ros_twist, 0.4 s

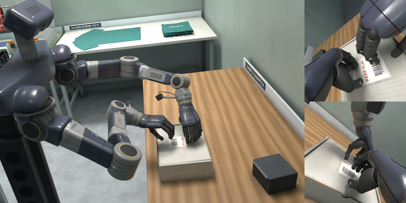R 488 1 121, 39 -2 -92, 92 -4 39, 26, tips 15 26 124, 21 67 125, 4 67 125, -13 68 121, -27 70 109. L 577 0 100, 1 -1 -100, -13 99 -1, 32, tips 15 -24 124, 21 -71 125, 5 -69 125, -12 -70 122, -27 -71 109. Base. Camera 449 -1080 860, 0 88 -47, 99 -5 -10

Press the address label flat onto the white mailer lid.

right_twist: {linear: {x: 0.039, y: 0.007, z: -0.009}, angular: {x: 0.03, y: 0.65, z: 0.00}}
right_gripper: {position: 0.026}
right_thumb: {thumb_x: 0.000, thumb_y: 0.000, thumb_z: 0.000}
right_index: {index_x: 0.000, index_y: 0.000, index_z: 0.000}
right_middle: {middle_x: 0.000, middle_y: 0.000, middle_z: 0.000}
right_ring: {ring_x: 0.000, ring_y: 0.000, ring_z: 0.000}
right_little: {little_x: 0.000, little_y: 0.000, little_z: 0.000}
left_twist: {linear: {x: 0.000, y: 0.000, z: 0.000}, angular: {x: 0.00, y: 0.00, z: 0.00}}
left_gripper: {position: 0.034}
left_thumb: {thumb_x: 0.000, thumb_y: 0.000, thumb_z: 0.000}
left_index: {index_x: 0.000, index_y: 0.003, index_z: 0.003}
left_middle: {middle_x: -0.003, middle_y: 0.002, middle_z: 0.002}
left_ring: {ring_x: 0.000, ring_y: 0.000, ring_z: 0.000}
left_little: {little_x: 0.000, little_y: 0.000, little_z: 0.000}
cmd_vel: {linear: {x: 0.000, y: 0.000}, angular: {z: 0.000}}
